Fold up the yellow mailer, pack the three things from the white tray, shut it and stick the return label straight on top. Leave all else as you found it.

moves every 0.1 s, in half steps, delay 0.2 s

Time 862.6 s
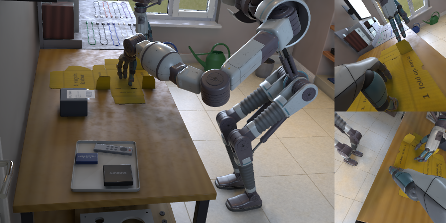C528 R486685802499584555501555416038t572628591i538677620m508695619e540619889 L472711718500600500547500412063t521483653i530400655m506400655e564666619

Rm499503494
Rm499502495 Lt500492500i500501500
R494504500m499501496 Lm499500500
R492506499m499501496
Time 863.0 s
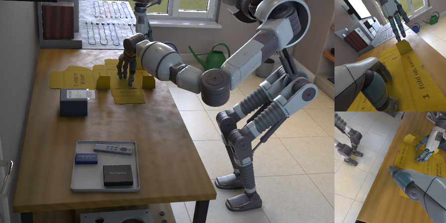C528 R486685803500584554501554416038t572628591i538677620m508697617e540619889 L472711718500600500547500412063t521484653i530400655m506401655e564666619

Rm499501496
R494504500m499501495 Lt500492499
Rm499502494
Rm499502494 Li500502500
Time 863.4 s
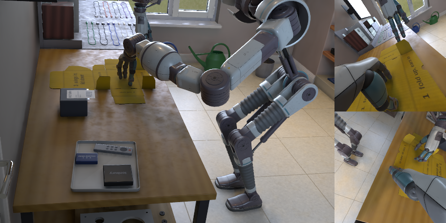C528 R486686803500584554501554416037t572628591i538677620m507694620e540619889 L472711718500600500547500412063t521484654i530400655m505401654e564666619

R494504504m499501495e503490503
R490506522m499499499
R487512536m500498501 Lt500491500m500499500
R488534538m500498503
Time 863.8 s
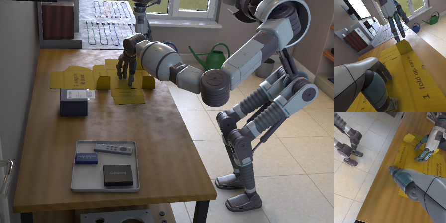C528 R485686804499584554501554416038t572628591i538677620m506695614e541618890 L472711718500600500547500411063t521484653i530400655m505401654e564666619

R491552531m501497507
R494562517m501497508
R497556501m501497507
R499534480m500497505 Li500503500
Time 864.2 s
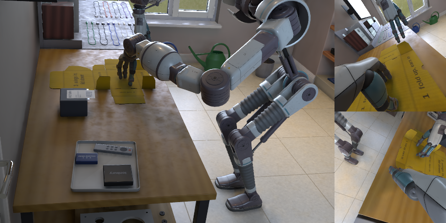C528 R484692811500584554501554416037t572628591i538677620m506693619e544621892 L472711718500600500547500412063t521484653i530400654m505401654e564666619

R500514470m500498503 Lm501500500
R500504477m500499502 Lt500490499
Rm500499502
hold
